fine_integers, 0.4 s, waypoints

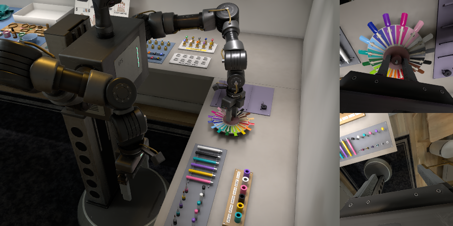R 369 -462 284, 0 0 -100, 0 -100 0, 110. L 525 157 64, 0 0 -100, 41 91 0, 33. Base. Camera 691 -995 1023, -29 72 -63, 94 34 -3
36876,-46159,28438,-31414,3,-1,11000,52535,15702,6398,-6569,-30698,20,3274,0,0,0

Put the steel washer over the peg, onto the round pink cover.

36874,-46141,28448,-31416,3,-6,11000,53356,17309,9364,-7737,-30427,22,3274,-2,0,-1
